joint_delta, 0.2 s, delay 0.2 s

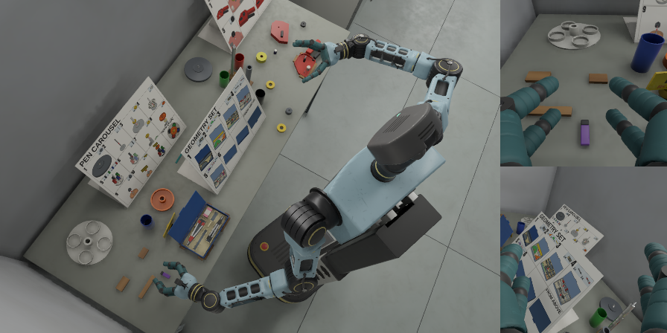R joints 48 71 -66 94 -6 48 139, 520 -198 393, 35 93 -8, 86 -29 41, 112, tips 19 -66 131, 19 66 131, -19 66 131, -19 -66 131. L joints -26 1 60 80 101 -39 -3, 250 606 96, 84 37 -41, 40 -92 0, 47, tips 19 32 131, 19 -31 131, -19 -32 131, -19 32 131. Torso joints 938. Base. Camera 50 549 1560, 22 -28 -93, -62 -78 9

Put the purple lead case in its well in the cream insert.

R500499500500499500501500 L551517511407522485421484t500493500i500508499m500508499r500492499 B500500500
